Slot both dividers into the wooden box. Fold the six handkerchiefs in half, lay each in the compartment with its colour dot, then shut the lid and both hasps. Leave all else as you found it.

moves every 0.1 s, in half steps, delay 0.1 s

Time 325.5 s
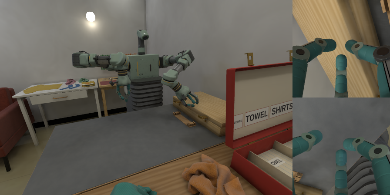C521 R462577454500600500465500594026t500461647i511506647m489506647e393517471 L575589447571570501435566463014t500514647i514492647m486492647e572521500

L516500461490500512500t500494500i494503500m505503500
L516500461489500509500t500494499i494503499m505503499
L514500460488500511500t500495499i494503499m505503499e493510496
L513502464490500512500t500498499i497502499e490512493
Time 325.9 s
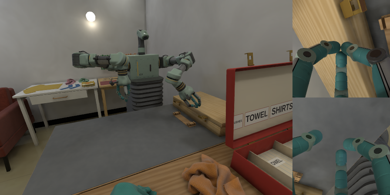C521 R462577454500600500465500594026t500461647i511506647m489506647e393517471 L577589440567575498431560459002t500508647i508495647m491495647e573523500

L512502466490500512500t500496498i495504497m505503497e492516493
L512508468491500510500i494504496m505503497
L511514470491500508500m505503497
L510518474492500506500
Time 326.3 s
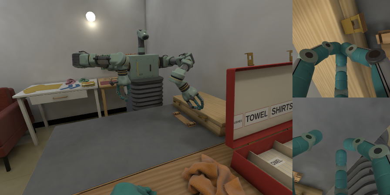C521 R462577454500600500465500594026t500461647i511506647m489506647e393517471 L579590433561579493427553455000t500507647i506496647m493496647e572526499

L508520480494500505500
L507518485495500503500
L505512491497500503500
L503506497
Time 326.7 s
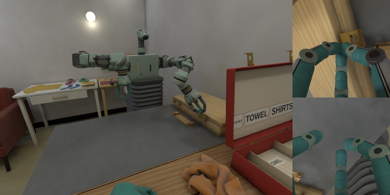C521 R462577454500600500465500594026t500461647i511506647m489506647e393517471 L580594429559580491426549454000t500507647i506496647m493496647e571529498

hold
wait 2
L501500504i495503497
L501502504
L501506504
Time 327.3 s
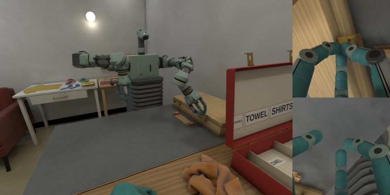C521 R462577454500600500465500594026t500461647i511506647m489506647e393517471 L580595428558581491426548454000t500507647i506496647m493496647e571531498

L501510504
L501514504
L501516504
L501516502
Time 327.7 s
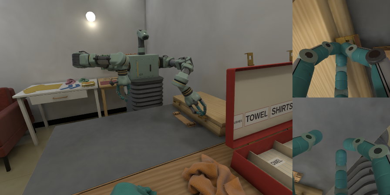C521 R462577454500600500465500594026t500461647i511506647m489506647e393517471 L580597428558581491426548454000t500507647i506496647m493496647e571532498

L501516502
L499516502
L499518504i495502497
L497518503
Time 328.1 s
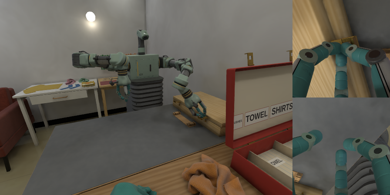C521 R462577454500600500465500594026t500461647i511506647m489506647e393517471 L580600428558581491426548453000t500507647i506496647m493496647e570534498

L499518504t500497498
L499516504
L501516504
L501518504t500489494i486509491m514508491
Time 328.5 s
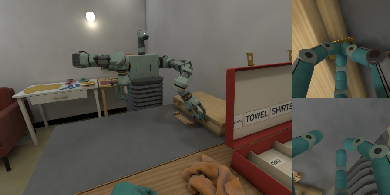C521 R462577454500600500465500594026t500461647i511506647m489506647e393517471 L580604428558581491426548454000t500507646i506495647m493496647e569536498

L503518505t500480487i475515480m525514480
L505518504t500474482i469518471m531518472
L507516504i469518472m530517473
L508516507t500475483
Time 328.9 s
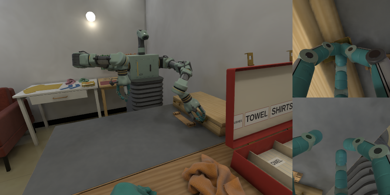C521 R462577454500600500465500594026t500461647i511506647m489506647e393517471 L580607428558581491426548454000t500505645i505496646m495497646e569539498

L508516507
L510516509t500479485i473516476m527516477
L510516507t500485490i479512484m520511485
L512512508t500491495i487508491m512507492
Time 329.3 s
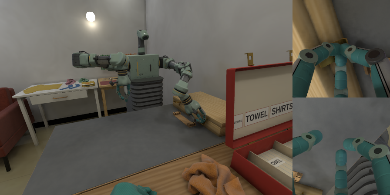C521 R462577454500600500465500594026t500461647i511506647m489506647e393517471 L581611429558581491426548454000t500505645i505496646m495496646e570541498

L512508508t500498498i495503497m504502497
L510504507t500490494i485509489m514508490
L508500507t500479486i474515477m525514478
Lt500476483i470518472m529517474
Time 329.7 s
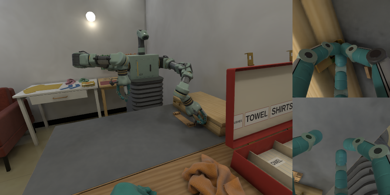C521 R462577454500600500465500594026t500461647i511506647m489506647e393517471 L583612429558581491426548454000t500506646i506496646m494496646e571542499

Lt500476483
hold
Lm529517475
Lt500476484i470518473
Lt500482488i476514481m523513482
Lt500488493i483510488m516509489
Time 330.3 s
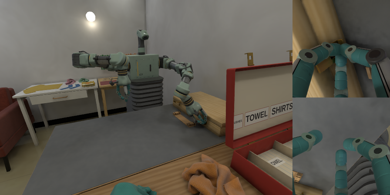C521 R462577454500600500465500594026t500461647i511506647m489506647e393517471 L583612429558581491426548454000t500505645i505496646m495496645e571542499

Lt500494497i491505495m508504495
L503498505t500500499i498501498m502500499
L505498506i498501499m502500499
L506498506
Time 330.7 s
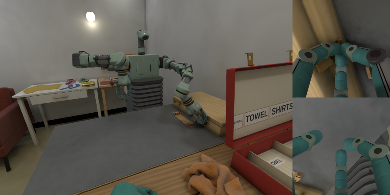C521 R462577454500600500465500594026t500461647i511506647m489506647e393517471 L583612430558581491426548454000t500507646i506496646m493496646e571542499

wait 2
Lt500500501i499499501m501499501
L505498504
Lt500499500
Lt500501499i500498500m500498500
L503498503t500498498i497500498m503500498
L499498502
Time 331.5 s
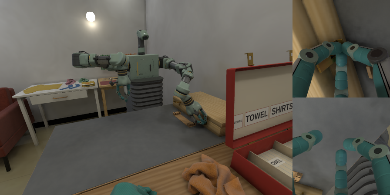C521 R462577454500600500465500594026t500461647i511506647m489506647e394517471 L584612430558581491426548454000t500510646i506497647m493496646e572542499

L492494500
L484492497
L480484498
L479474502t500498499i496500498
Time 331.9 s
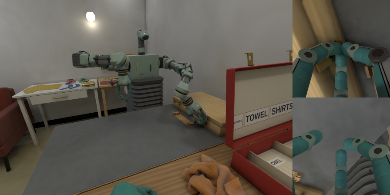C521 R462577454500600500465500594026t500461647i511506647m489506647e394517471 L582612429558581491426548454000t500509646i506496646m493496646e570542498

L481464507
L484460512502500501500i496501498
L489460515504500501500t500498499
L492460519
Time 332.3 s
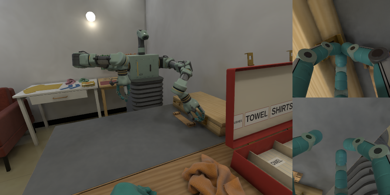C521 R462577454500600500465500594026t500461647i511506647m489506647e393517471 L579606430558581491426549454000t500508645i506496646m493496646e570538498

L494464519504500501500
L494466519t500497499
L495472517
L495478515501500502500
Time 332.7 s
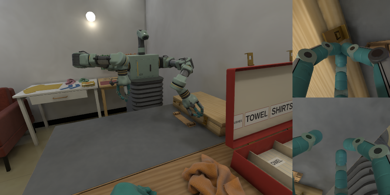C521 R462577454500600500465500594026t500461647i511506647m489506647e393517471 L578601432558581492425549455000t500508645i506496646m493495646e572533499

L498486512
hold
hold
L501496502
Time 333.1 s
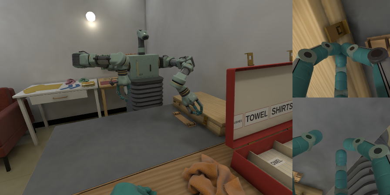C521 R462577454500600500465500594026t500461647i511506647m489506647e393517471 L577599434557582493425549455000t500508645i506495646m493495646e573530499

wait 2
L499494510
L496488520502500501500m504501498
L491480535504500501500
L485476548508500502500e520480510
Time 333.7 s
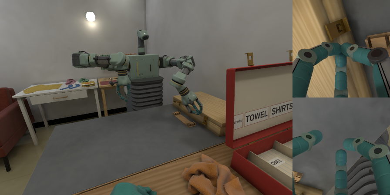C521 R462577454500600500465500594026t500461647i511506647m489506647e393517471 L577598435557582493425549456000t500508645i506495646m493495646e574529500

L481472561510500503500e526480512
L477472568510500503500e525474514
L476476576510500503500e526470516
L474480578509498505500e526476516
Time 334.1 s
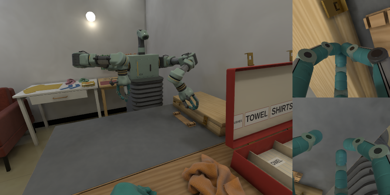C521 R462577454500600500465500594026t500461647i511506647m489506647e393517471 L573593447556583498424550459000t500507645i506495646m493495646e580523503

L473484580509498505500
L473486580511498505500
L473488582511500504500
L473490582511500504500
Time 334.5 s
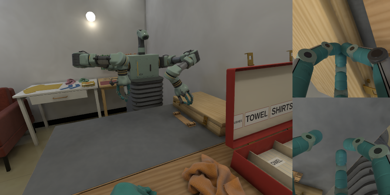C521 R462577454500600500465500594026t500461647i511506647m489506647e393517471 L568591460554584503423550461000t500507645i506495646m493495646e585519506

L473494582510500503500
L473496582510498503500
L473498582508498502500
L471500581508500502500
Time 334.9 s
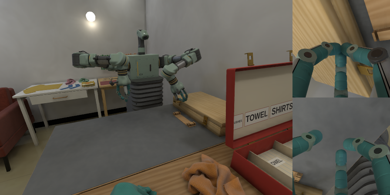C521 R462577454500600500465500594026t500461647i511506647m489506647e393517471 L564590472553585507422551463000t500507645i506495646m493495646e587518507

L471502581507500504500
L471506579507500504500e511518504
L476512570508498502500e512524502
L479516561506500502500
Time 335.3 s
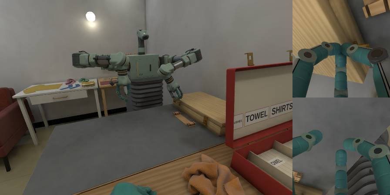C521 R462577454500600500465500594026t500461647i511506647m489506647e393517471 L559591486551586510421551466000t500507645i506495646m493495646e589518509

L484516545
L490516532504500501500
L495510517
hold
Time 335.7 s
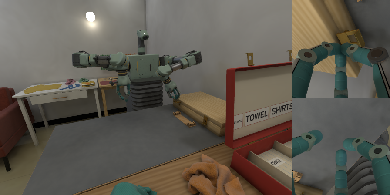C521 R462577454500600500465500594026t500461647i511506647m489506647e393517471 L556594493551585512421551467000t500507645i506495646m493495646e589522508

L501500504
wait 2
L501500502
L501502502
L501506502
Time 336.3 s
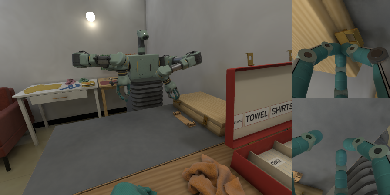C521 R462577454500600500465500594026t500461647i511506647m489506647e393517471 L556595494550585512421551467000t500507645i506495646m493495646e589523508

L501510502
L499512502
L499514502
L499516502
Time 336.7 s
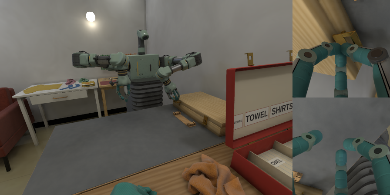C521 R462577454500600500465500594026t500461647i511506647m489506647e393517471 L556597494550585513421551467000t500507645i506495646m493495646e589524508

L501516502
L501518502
L499516502
L498518501
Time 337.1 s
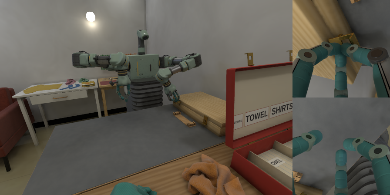C521 R462577454500600500465500594026t500461647i511506647m489506647e393517471 L556601494550585513421551467000t500507645i506495646m493495646e589527507

L498516501
L499516502
L501516502
L501518502
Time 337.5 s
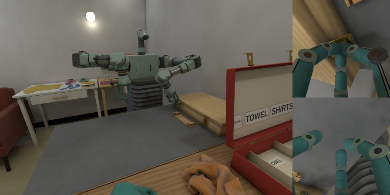C521 R462577454500600500465500594026t500461647i511506647m489506647e393517471 L555603494550585512421551467000t500507645i506495646m493495646e588529507

L503518503
L503516503
L505516504
L506516506
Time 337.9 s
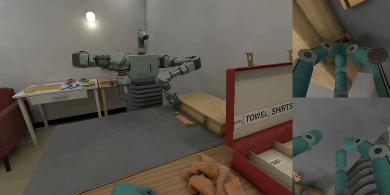C521 R462577454500600500465500594026t500461647i511506647m489506647e393517471 L556607494550585512421551467000t500507645i506495646m493495646e588532506

L508516507
L508516507m503501499
L509514505
L511514505
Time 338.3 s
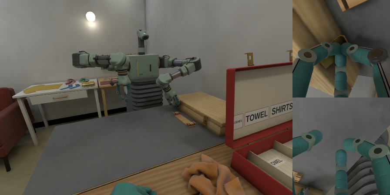C521 R462577454500600500465500594026t500461647i511506647m489506647e393517471 L557610494550585513421552467000t500507645i506495646m493495646e589534507

L513514506
L513510506
L512504508
L510500507
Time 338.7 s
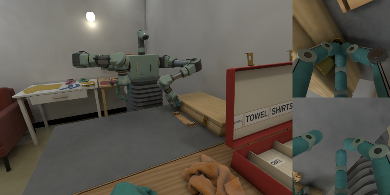C521 R462577454500600500465500594026t500461647i511506647m489506647e393517471 L559612495550585512421551467000t500507645i506495646m493495646e590535508

L508498507
Lt500498499
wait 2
L501498502
L496498501
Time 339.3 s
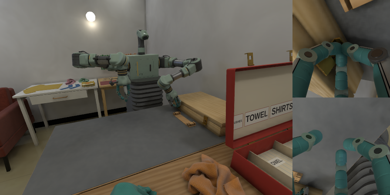C521 R462577454500600500465500594026t500461647i511506647m489506647e394517471 L559612495550586512421551467000t500508646i506497646m493497646e591535508

L488494498
L480486496e485502489
L475474494
L474466496
